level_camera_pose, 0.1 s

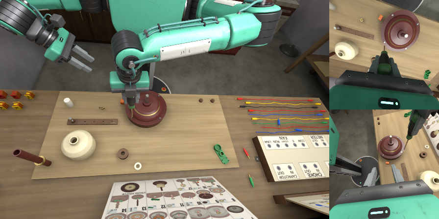R -219 434 422, 67 74 4, 7 -1 -100, 44. L -53 462 299, -1 100 -1, 99 1 17, 29. Base. Camera 694, 13 86 50, 99 -15 0
R445608356567574504507499400044 L487615325499600499599501517029 B500500500

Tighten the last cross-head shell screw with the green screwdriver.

L485617326499600499578501563000
